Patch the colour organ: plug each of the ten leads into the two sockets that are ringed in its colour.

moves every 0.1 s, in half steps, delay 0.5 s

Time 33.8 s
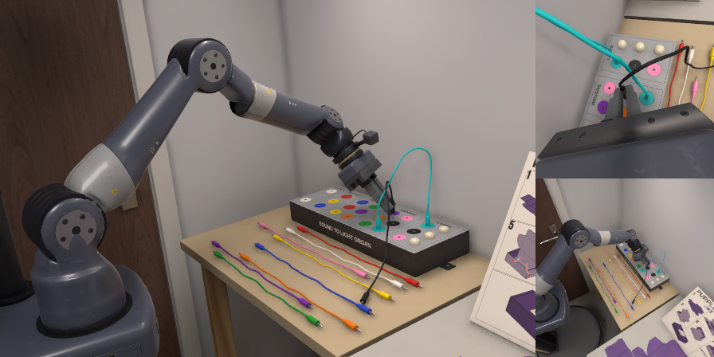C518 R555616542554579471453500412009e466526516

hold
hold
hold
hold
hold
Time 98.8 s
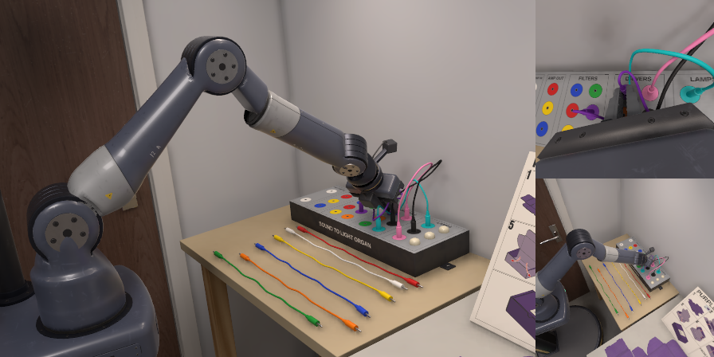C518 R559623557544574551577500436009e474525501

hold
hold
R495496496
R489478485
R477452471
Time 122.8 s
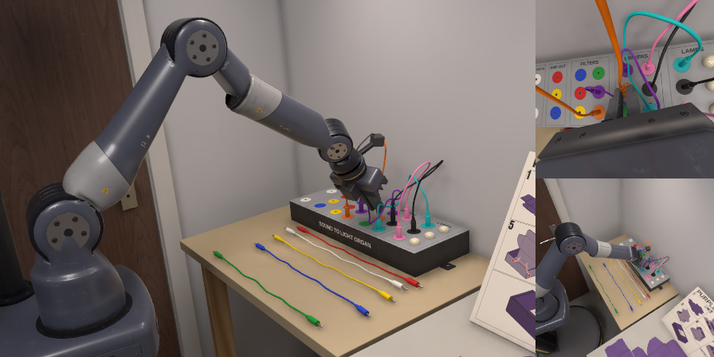C518 R549619551541582540570501428009e467517500

hold
hold
hold
R500506497
R500510497
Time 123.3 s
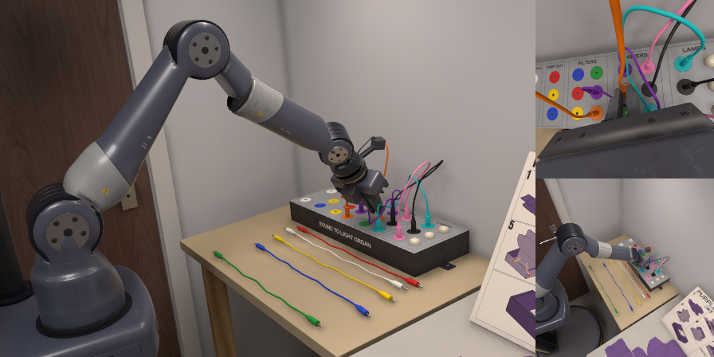C518 R549621551541582541570501428009e468518500

R500518497
R500526497
R500528497
R500526497
R500528497
R500526497
R500520497
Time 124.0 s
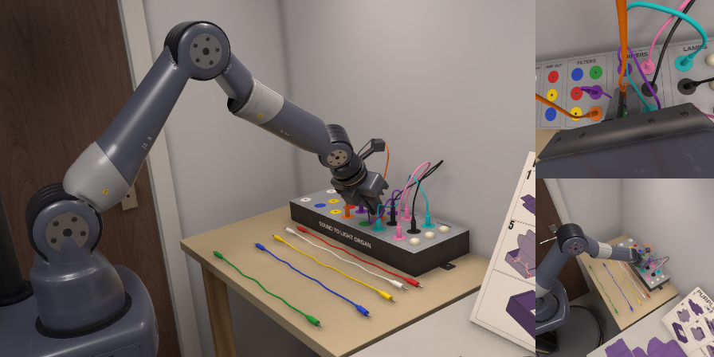C518 R549622551541581541570501428009e468519500

R500512497
R500504497
R500500497
R500498497
hold
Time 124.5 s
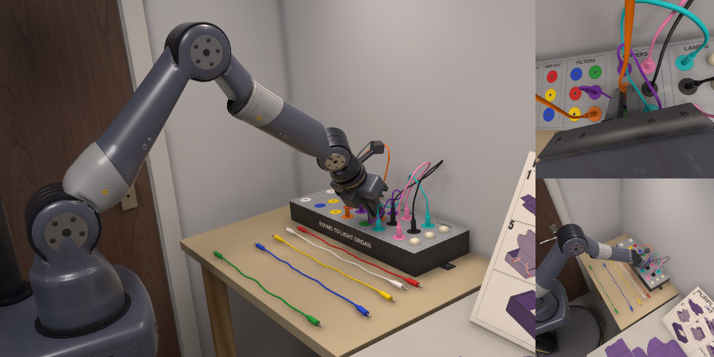C518 R549623551542580542570501428009e469519500

hold
R500498497498500499510
hold
hold
hold
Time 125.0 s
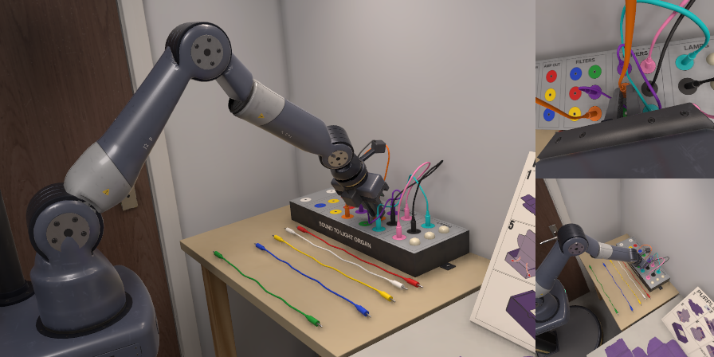C518 R549623551541582540570501428009e468519500

R491486492
R478466482
R465452474500504503500
R452452471502508510500
R440460472503516518500
R435468475504526529500
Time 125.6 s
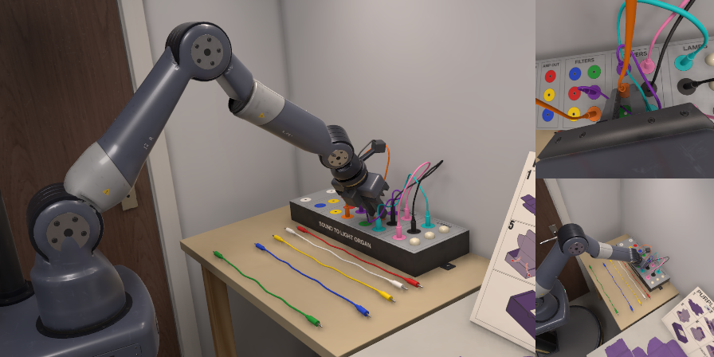C518 R549623551541582540570500428019e468519500

R428476480505532538500
R425484485504536542500
R422490488504538545500
R422496491506536543500
R420500494506538543500
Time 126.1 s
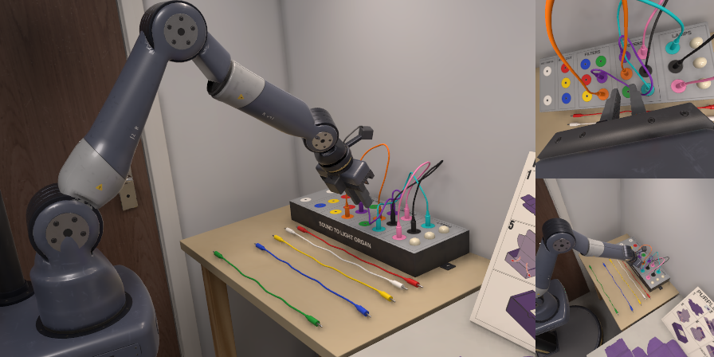C518 R539612545538584538564506424019e459508495

R422502498506538543500
R422506498506538543500
R425510500506536543500
R423512502507538545500
R423512502507538545500
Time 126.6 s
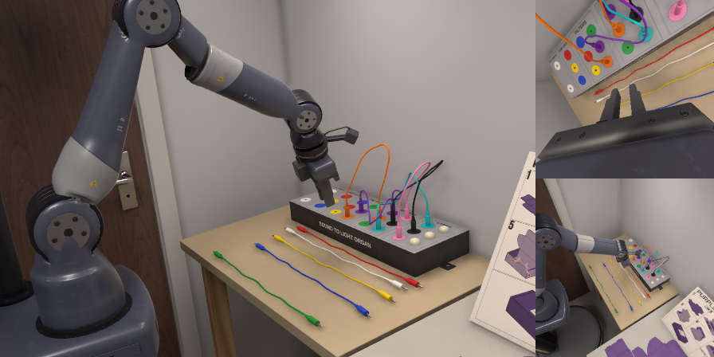C518 R518608541515593533528528408019e450502492

R426514502506536543500
R425518503506538543500
R427522504506538543500
R429524504506538543500
R432528504506538543500
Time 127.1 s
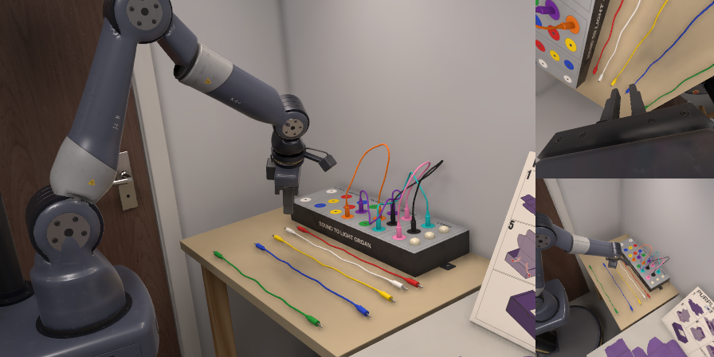C518 R497610541489592537480535408019e447500491

R434532505506538543500
R439540505505532538500
R443548503503526531500
R456550500502518520500
R473548501502508510500
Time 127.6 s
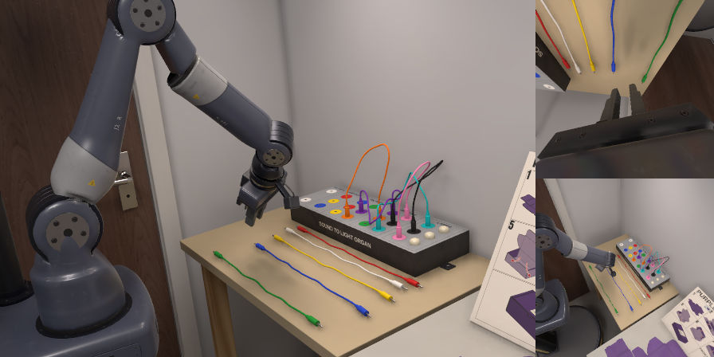C518 R477616542469581550438522425019e449501491

R487536500
hold
hold
hold
hold
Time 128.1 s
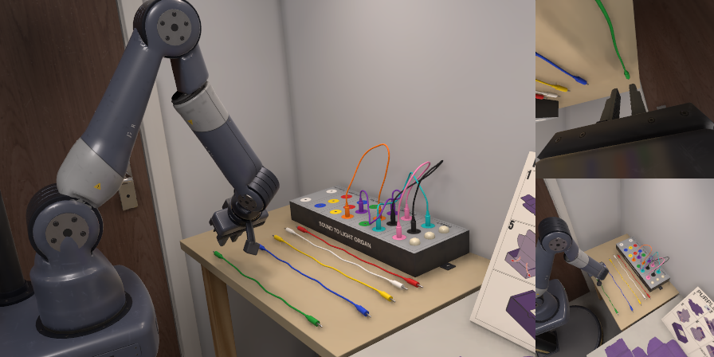C518 R462627544461568562416501446019e459508495

hold
R491504514500500500497
R483508527500498500497
R480508530
R483506524
R487512515
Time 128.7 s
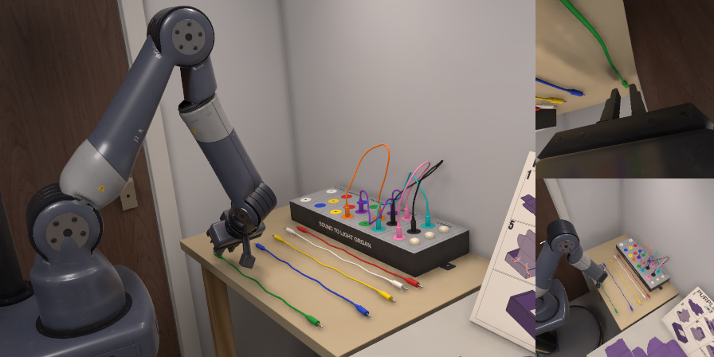C518 R460632544460567563415500447019e462512497

R492518509
R497518503
R498512499
R500504497
hold
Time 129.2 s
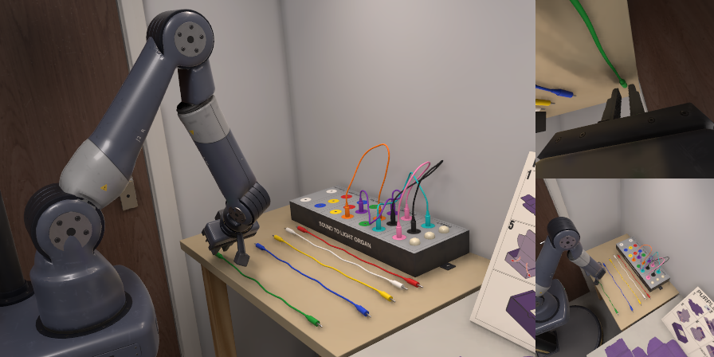C518 R456634550460567563416500446016e461513502

hold
R500502497498500499484
hold
hold
R497502497
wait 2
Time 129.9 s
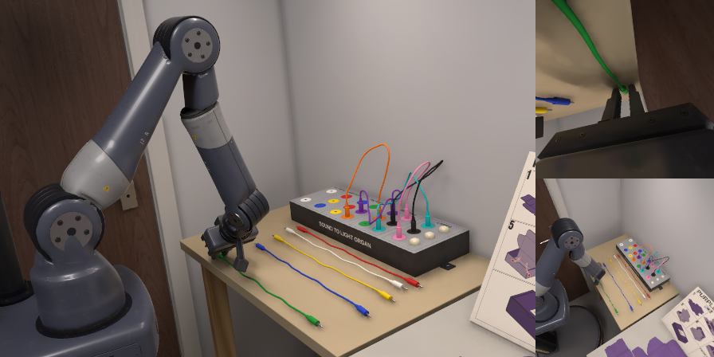C518 R456637551460567563416500446016e463516505

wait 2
R512478502
R531456507495498496500
R554446513489494485500
R570448516479492478500
R580454519471490469500
R584460520466488462500
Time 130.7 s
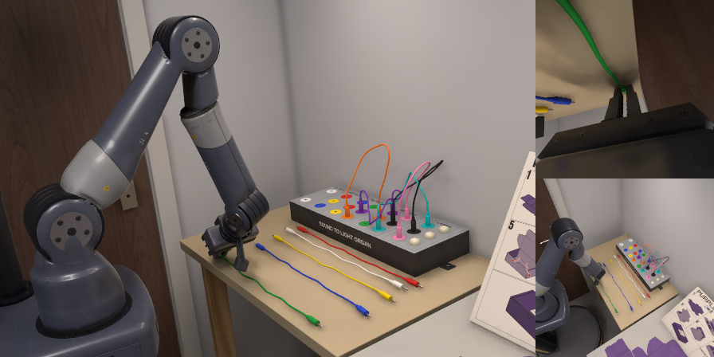C518 R456637551460567563416500446009e463516505

R589462521463486460500
R587468520463486460500
R588470518463488460500
R591472518462486458500
R590476517463486460500
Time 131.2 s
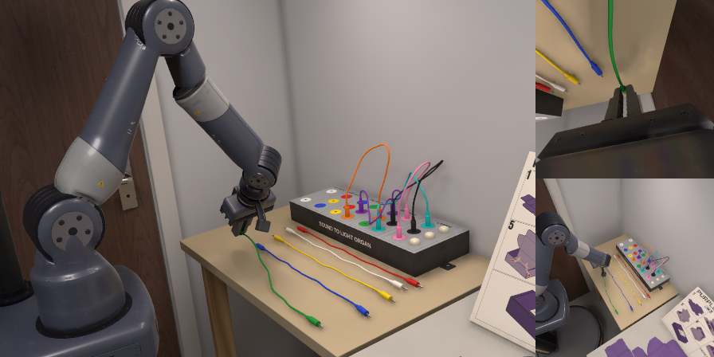C518 R471625555468581549419505441009e452506501

R591476518462486458500
R593478516462486458500
R593482516462486458500
R594484515462486458500
R595486513463486460500
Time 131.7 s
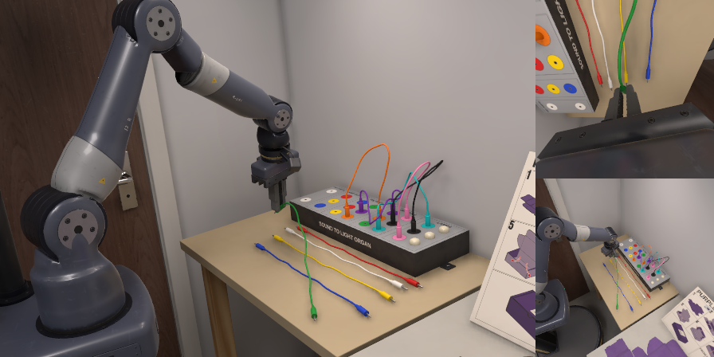C518 R496616561499599515431510428009e447506507

R595490513465486464500
R595496511470488467500
R590510507481492479500
R580526503490496490500
R555540499
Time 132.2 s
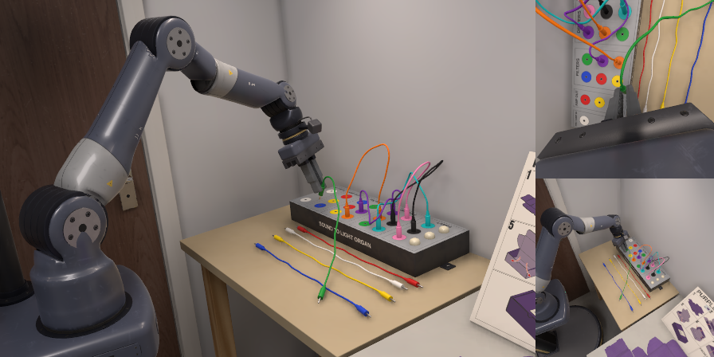C518 R522610567537591483445507417009e451517521

R525542497
R507526495
hold
hold
hold
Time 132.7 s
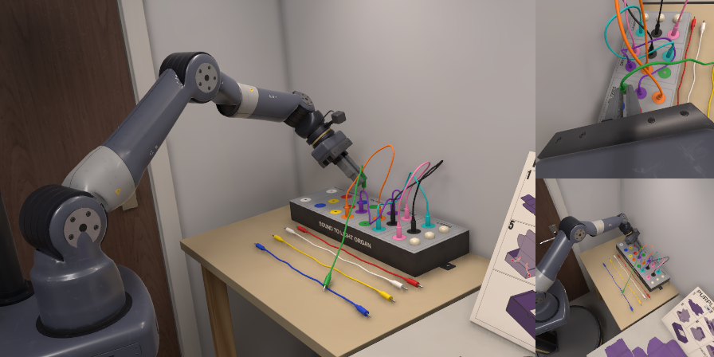C518 R547610570559575469453501412009e460535530

hold
hold
hold
hold
hold
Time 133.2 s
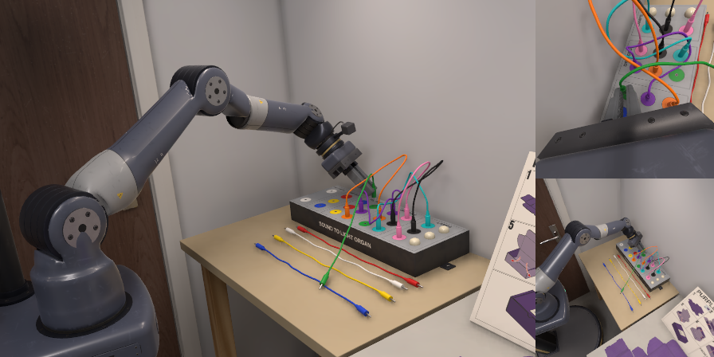C518 R550616570560574469453501412009e463540531

hold
hold
hold
hold
R500504497497500500500
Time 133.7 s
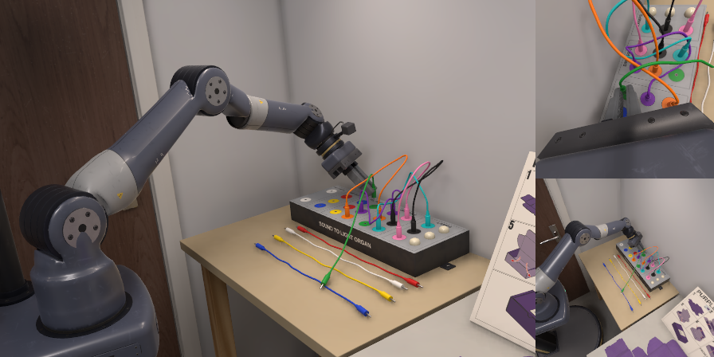C518 R550616570559574469453500412009e463540531

R501512496496500499500
R501514496
R500512497
R498514496
R498518496
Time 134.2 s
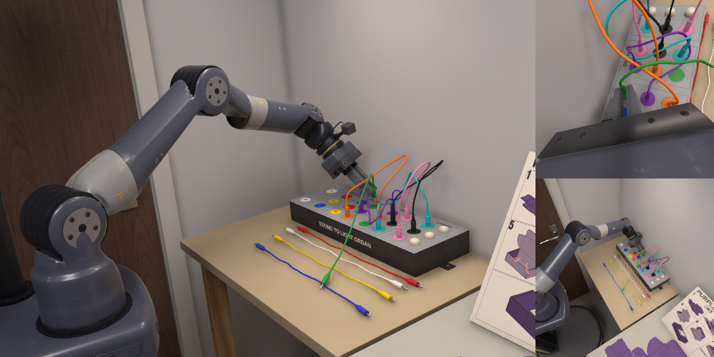C518 R550616570559574469453500412009e463540531

R498524496
R498528496
R499530494
R499530494
hold
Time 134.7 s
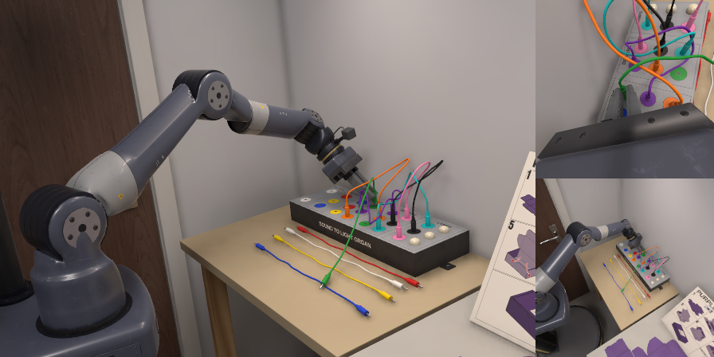C518 R550620570560573468454499411009e463542532

R499524494
R499518494
R499510494
R499504494
R499498494
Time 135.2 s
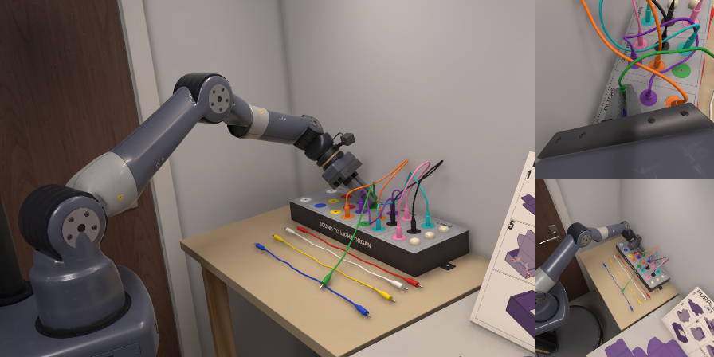C518 R550622570561572467453500411009e464544533

hold
hold
hold
R498498496499502502510
hold
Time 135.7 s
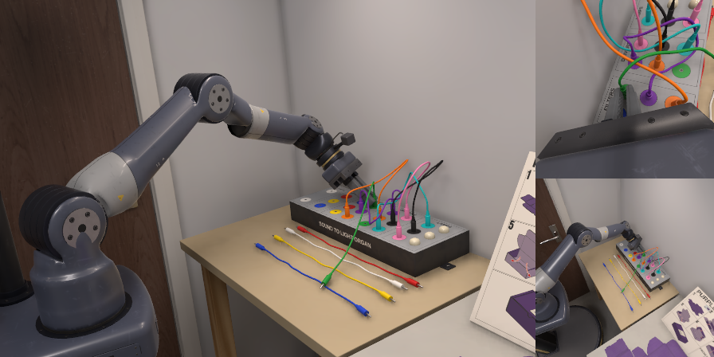C518 R550622570561573468454499411009e463544533

R498498496500500500500
hold
R492484501
R475464508
R459448513499498504500
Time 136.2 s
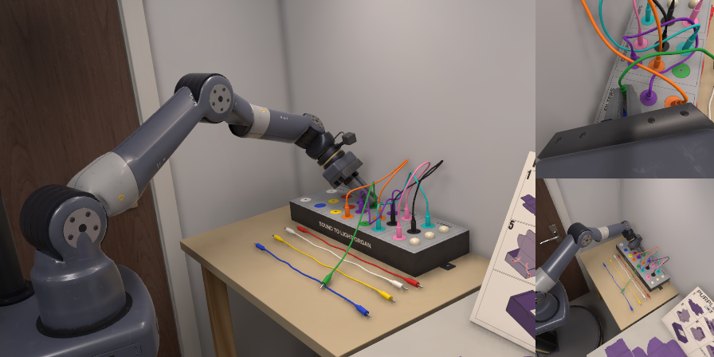C518 R550623570559573467453498412014e464544533

R447440508498494509500
R441442493496486520500
R439444473493476531500
R446458453491470539500
R451470437490466544500
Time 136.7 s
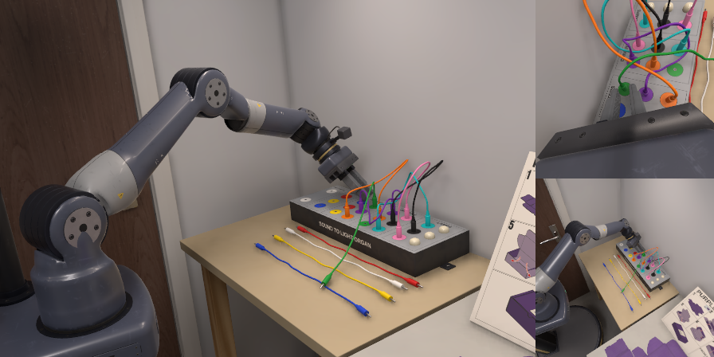C518 R547617571559573467453498412019e462541533

R458480425489466545500
R463486416489466545500
R469494415490466546500
R473500413490466546500
R476504413489466545500
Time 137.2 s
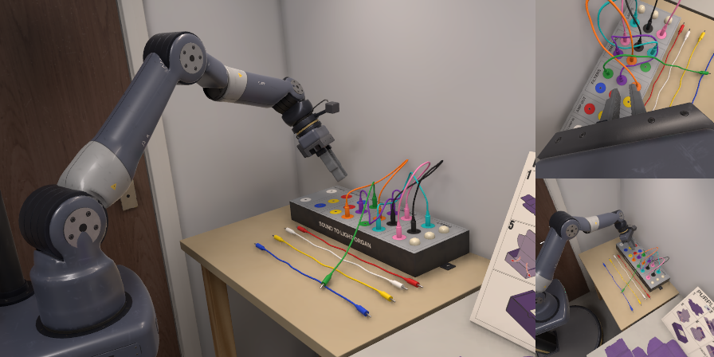C518 R532604565545585473474483405019e454523525

R477506411489464545500
R480510414489464545500
R481516412489464545500
R483524416487466544500
R483532419487466544500
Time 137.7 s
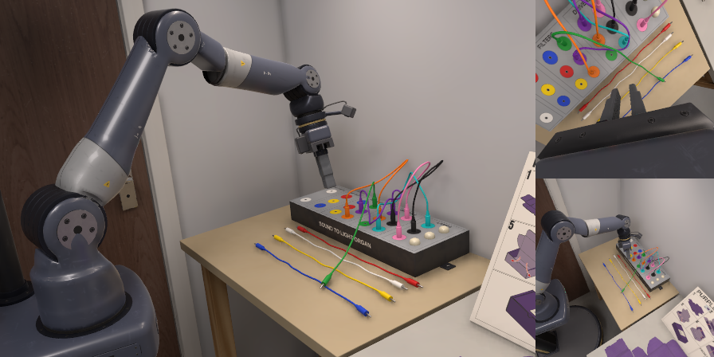C518 R523602543514596474517472406019e454512511

R485544430489466545500
R487560443490464544500
R492572460491468539500
R495578478492476532500
R497572487494484521500
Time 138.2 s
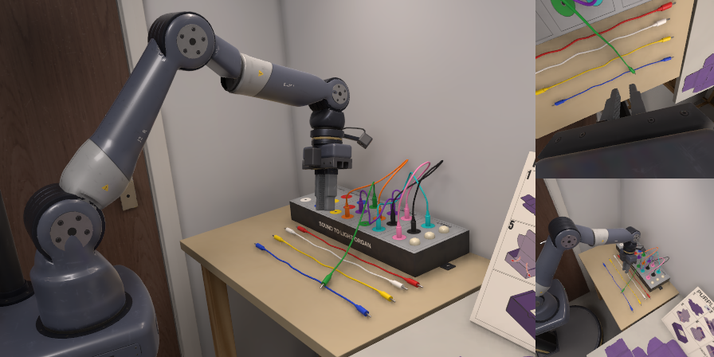C518 R517607520484592464557479421019e461514504

R498558496
R498538499500498500500
R498516499
R498502499500500500500
hold
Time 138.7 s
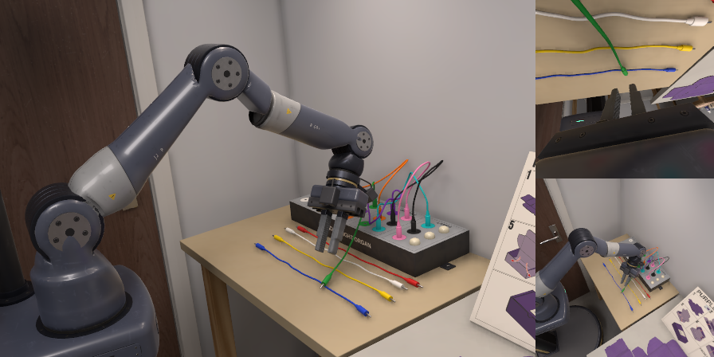C518 R515625509464578449581499441019e474529506

hold
hold
R497500485500498500497
R496504473500496500500
R495510478
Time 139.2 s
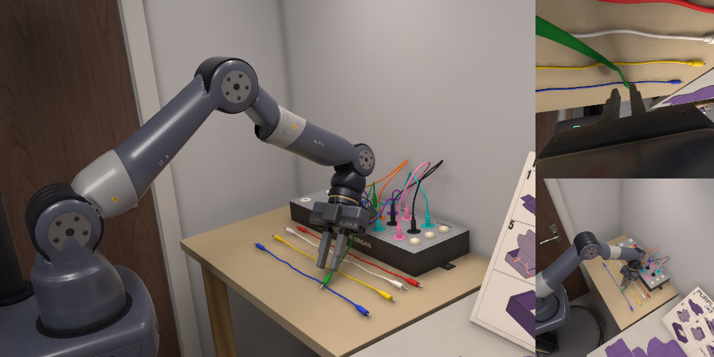C518 R515632509464577448582500443019e477535508

R493516489
R497516495
R498510496
hold
hold
R497498500500498500484
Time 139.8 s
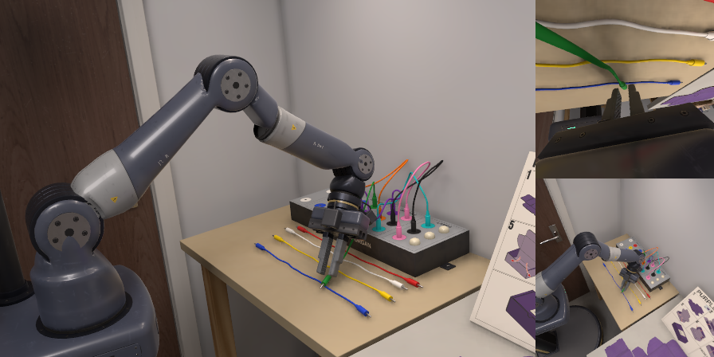C518 R515634505465577447583500444016e478534507

hold
R498500499
hold
hold
hold
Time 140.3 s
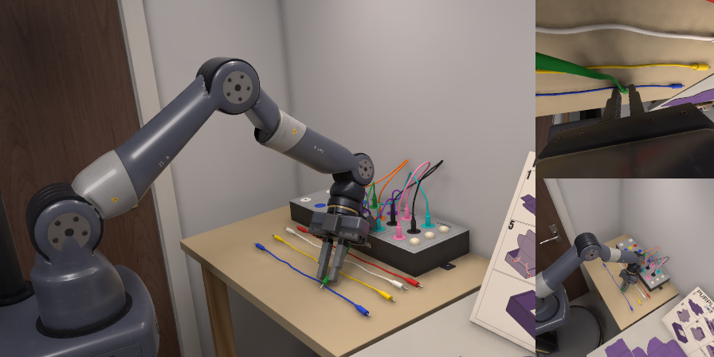C518 R514636505465577447583500444016e478536507

R498472499501500498500
R500446500505500497500
R500432503516500490500
R502428504524502483500
R505426507535502477500
R508428512543500473500
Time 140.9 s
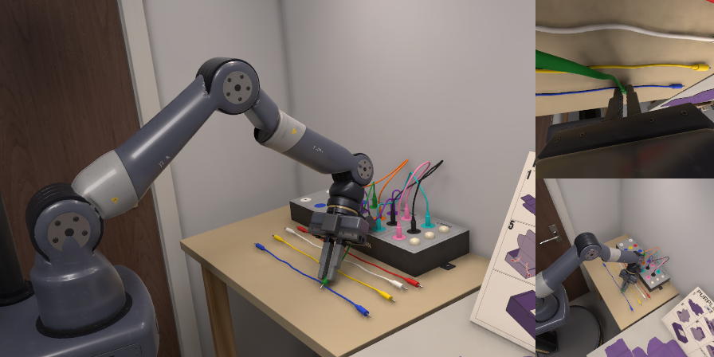C518 R514636505465577447583500445009e478536507

R512432520544500471500
R517438530545500470500
R524446540545500470500
R529458550545500470500
R537478559545500470500
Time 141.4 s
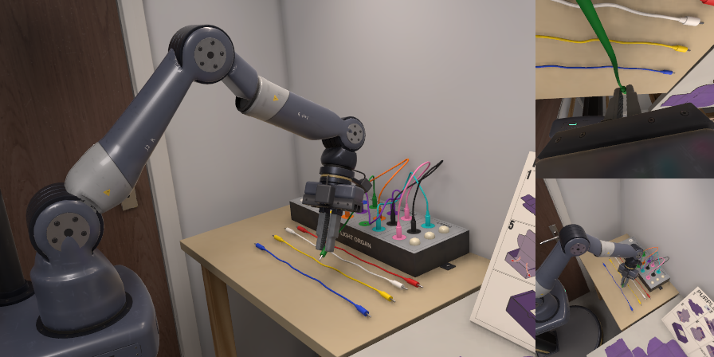C518 R515619506475589462583500444009e468518499

R540494561545500470500
R543506564547500468500
R540514561545500470500
R539522560540502473500
R538528557532502477500
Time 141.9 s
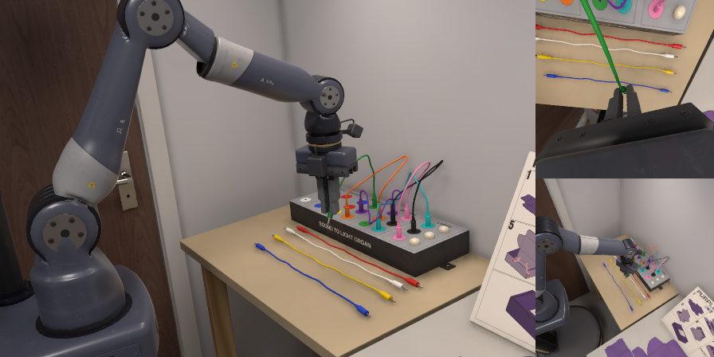C518 R521604516502600504583500445009e452502488

R537536556521500487500
R532540549511500493500
R525540539
R515538525
R507522511
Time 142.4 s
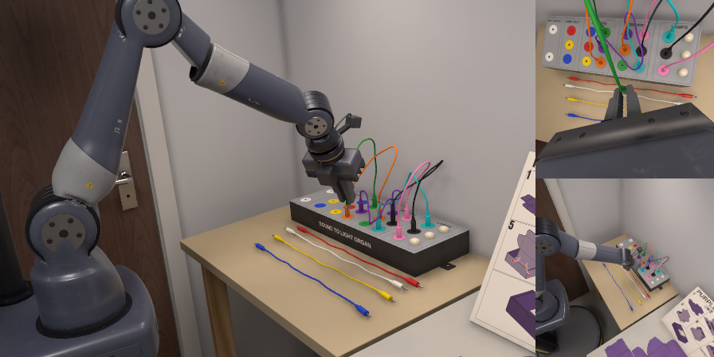C518 R532605533528586542583500444009e453502487

hold
hold
hold
hold
hold
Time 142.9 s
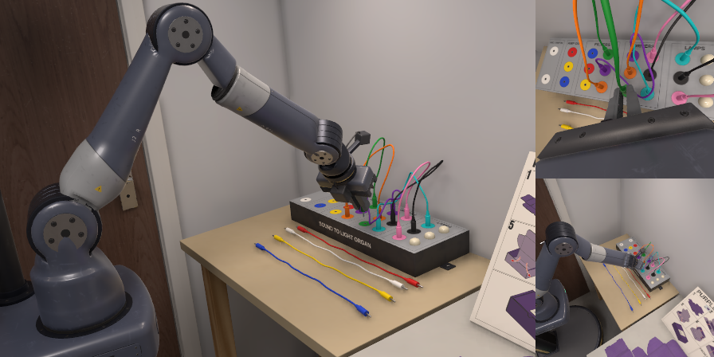C518 R540616545535579551583500444009e463511493

R499504502503500497500
R499512504504500495500
R499514502
R498514499
R498514499
R498518499
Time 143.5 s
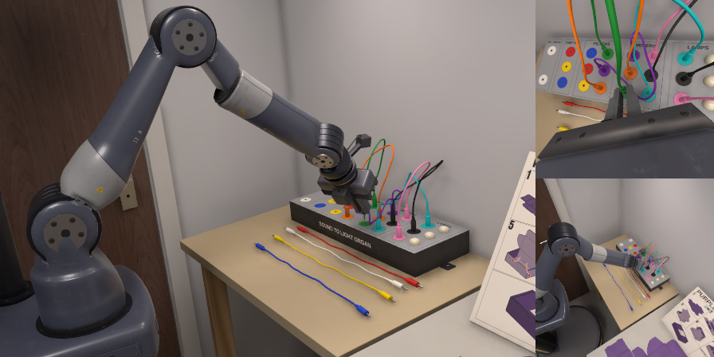C518 R540617546535579551583500444009e464512493

R497526500
R498526499
R497528500
R497526500
R497524500
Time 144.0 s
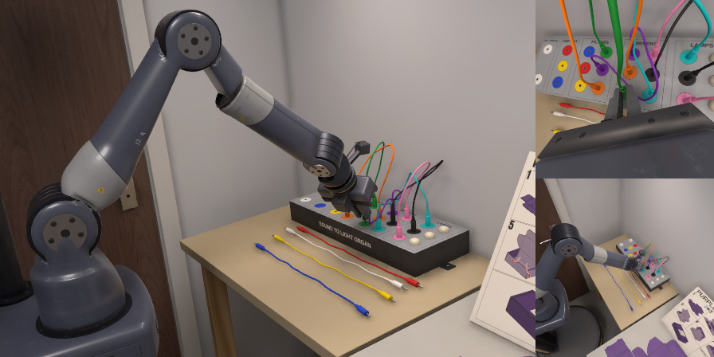C518 R541620546537577552583499444009e466514494

hold
R497516500
R497510500
R497502500
R497498500
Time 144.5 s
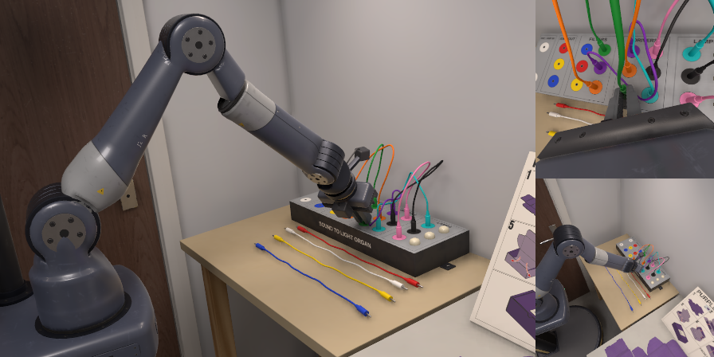C518 R541623546537576553583499444009e467515495

R497496500
hold
hold
R497496500502498501510
hold
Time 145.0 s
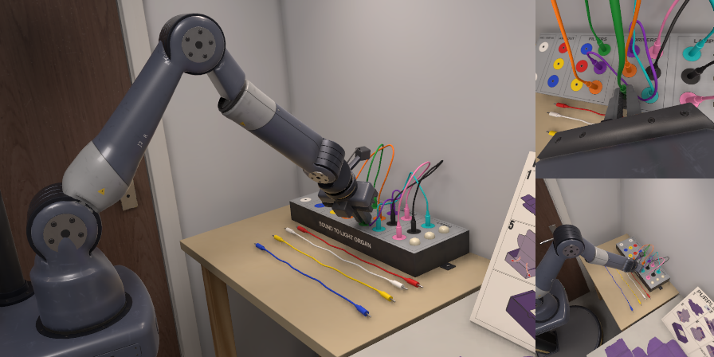C518 R541623546537577552583499444009e467515495

hold
hold
R493488489
R486472476
R478460464498498499500
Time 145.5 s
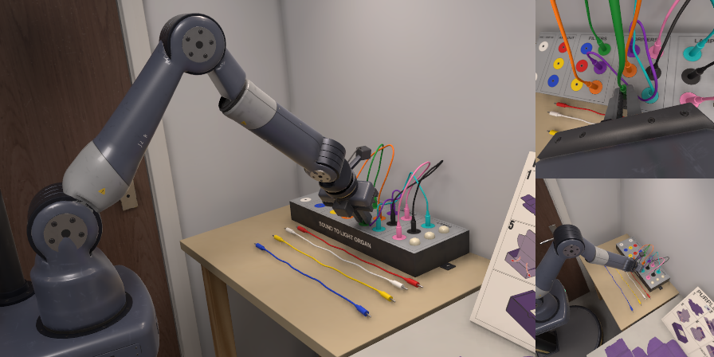C518 R541623546536577552583500444015e467515495

R477460458493496499500
R476464454484490500500
R477470453473480498500
R483474448464472496497
R487478443458470497500
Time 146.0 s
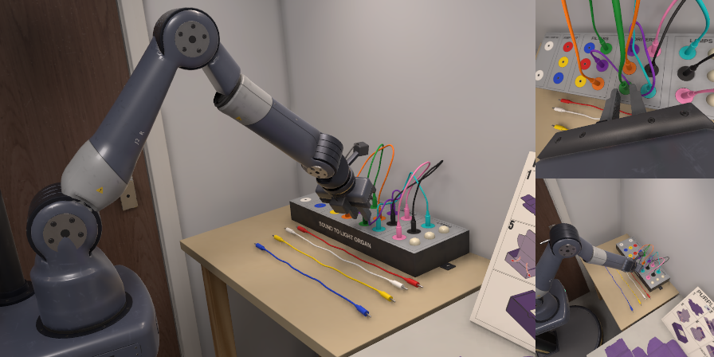C518 R539619543535577553583500445019e465513493

R493486440457470499500
R501494439456468497500
R511502439456468497500
R517512444454468499500
R525522451454468499500
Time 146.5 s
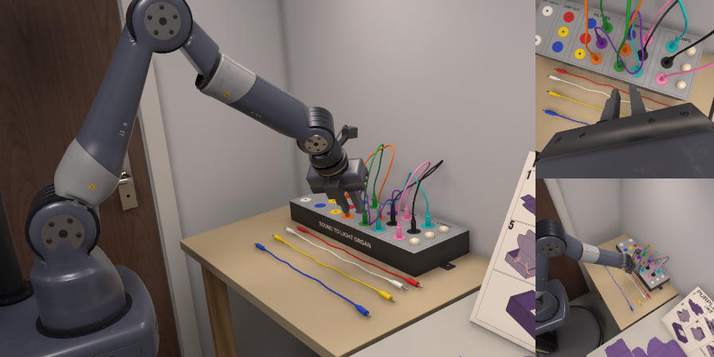C518 R533610530529587539591487461016e456504487

R530528457456468497500
R532532461456468497500
R532534464456468497500
R534536468456466497500
R534536471457468496500
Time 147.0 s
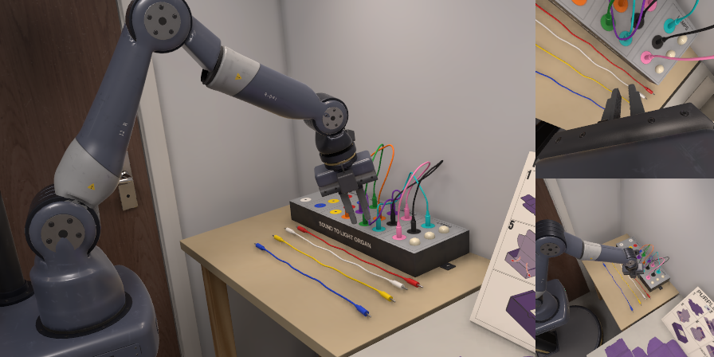C518 R535611514524597508597476498016e456504487

R534538474463472495500
R532542477471478497500
R525542479480486499500
R517540486
R509530492
